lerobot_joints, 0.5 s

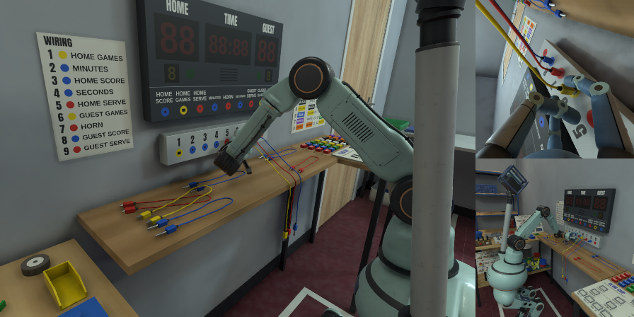R joints -15 32 103 -103 86 56, 573 -90 987, 47 -88 1, 88 47 1, 37, tips 0 28 102, 22 13 147, -22 13 147. Torso joints 154. Base. Camera -92 719 1262, 62 -72 -32, -74 -67 5
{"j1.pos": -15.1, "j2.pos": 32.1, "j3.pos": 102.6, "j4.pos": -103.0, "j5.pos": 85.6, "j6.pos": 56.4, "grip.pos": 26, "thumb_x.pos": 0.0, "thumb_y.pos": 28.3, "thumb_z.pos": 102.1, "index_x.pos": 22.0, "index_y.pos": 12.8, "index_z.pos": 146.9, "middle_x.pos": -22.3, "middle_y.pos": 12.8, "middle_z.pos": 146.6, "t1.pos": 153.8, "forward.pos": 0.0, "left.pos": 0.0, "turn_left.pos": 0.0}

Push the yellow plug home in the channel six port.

{"j1.pos": -15.1, "j2.pos": 32.1, "j3.pos": 102.6, "j4.pos": -103.0, "j5.pos": 85.6, "j6.pos": 56.4, "grip.pos": 11, "thumb_x.pos": 0.0, "thumb_y.pos": 28.2, "thumb_z.pos": 101.9, "index_x.pos": 7.2, "index_y.pos": 4.1, "index_z.pos": 145.9, "middle_x.pos": -7.5, "middle_y.pos": 4.1, "middle_z.pos": 146.6, "t1.pos": 153.8, "forward.pos": 0.0, "left.pos": 0.0, "turn_left.pos": 0.0}
